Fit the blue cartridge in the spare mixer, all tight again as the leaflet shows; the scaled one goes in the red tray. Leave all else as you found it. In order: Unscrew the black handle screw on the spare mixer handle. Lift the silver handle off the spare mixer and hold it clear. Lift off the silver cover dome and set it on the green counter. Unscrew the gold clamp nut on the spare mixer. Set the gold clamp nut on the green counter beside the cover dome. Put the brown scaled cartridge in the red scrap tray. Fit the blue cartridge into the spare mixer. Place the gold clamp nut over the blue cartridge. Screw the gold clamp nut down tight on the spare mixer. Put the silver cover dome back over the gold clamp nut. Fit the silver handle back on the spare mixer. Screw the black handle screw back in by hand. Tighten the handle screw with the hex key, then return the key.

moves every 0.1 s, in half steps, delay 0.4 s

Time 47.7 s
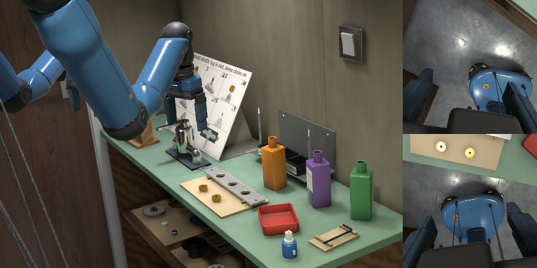C520 R479632633500600500575500434094e451598563 L401639704500600500576500434094e370598633

hold
R502500492504504498500
R507500478508512497500
R512500469510518495500
R512498467512518495500
R515500459512522495500
R519502445510530497500
R522502435506534496500
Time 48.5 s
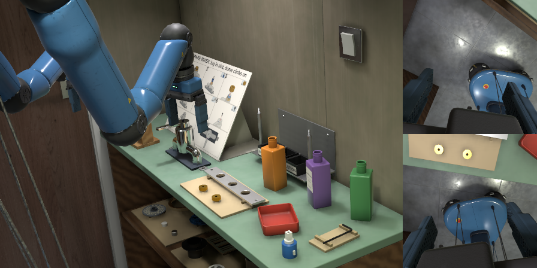C520 R481632630503600505570502429094e450601558 L401639705500600500575500434094e370598633

R522502433506534496500
R524502433506534498500
R524500433504536498500
R522500433504536498500
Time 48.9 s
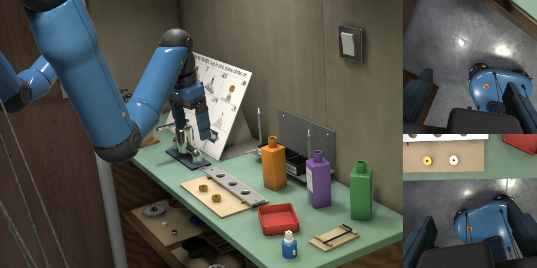C520 R485632616509599512551506414094e447606546 L401639704500600500575500434094e370598633

R522502433504534498500
R522502431504534498500
R522502431502534498500
R515500451500526498500
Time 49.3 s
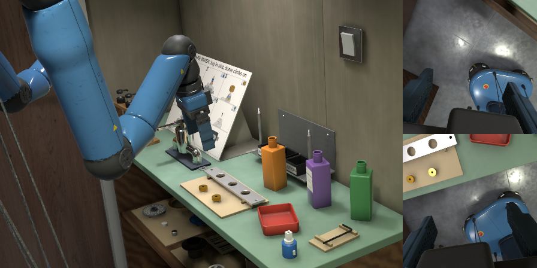C520 R489632603513598513529509405094e443609535 L401639704500600500575500434094e370598633

R507500478500512500500
hold
hold
hold
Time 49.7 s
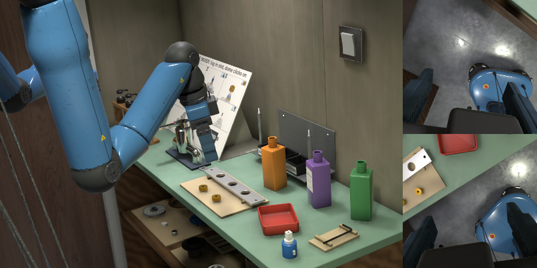C520 R493633590517598512506511401094e439610527 L401639704500600500575500434094e370598633

hold
hold
B502502499
B506506496
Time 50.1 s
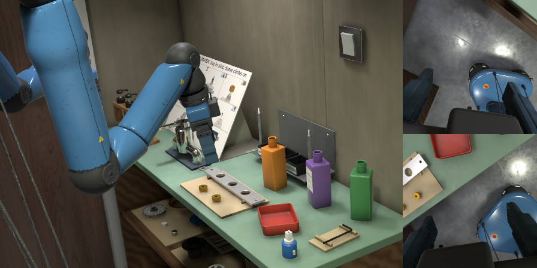C520 R494633590517598512505511401094e439610526 L401639705500600500575500434094e370598633

B511511494
B514515492
B518519490
B522523488
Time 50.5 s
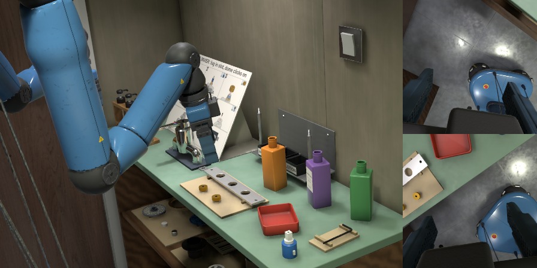C520 R494633590517598512504512401094e439610528 L402638706500600500575500434094e371598634

B525526486
B527529484
B530531483
B533533482
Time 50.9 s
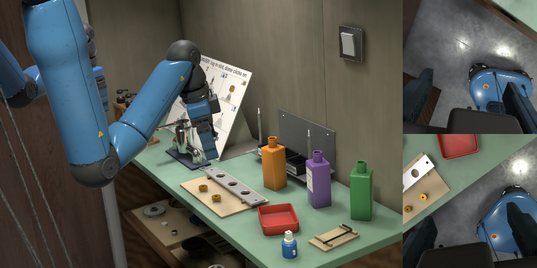C520 R494633598517598511502511401094e437610537 L406639716500600500573500432094e373598646

R500500502 B535535480
B536537479
B537538479
B537538479
